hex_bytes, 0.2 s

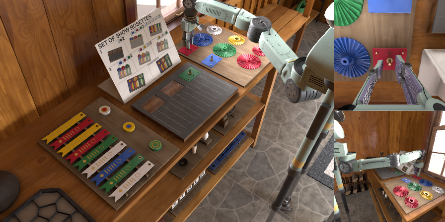R 118 1077 1542, 0 100 0, -65 0 -76, 31. Base. Camera 1132, 0 72 69, 100 0 0

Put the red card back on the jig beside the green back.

8037FD8A1800800800BDB800800800
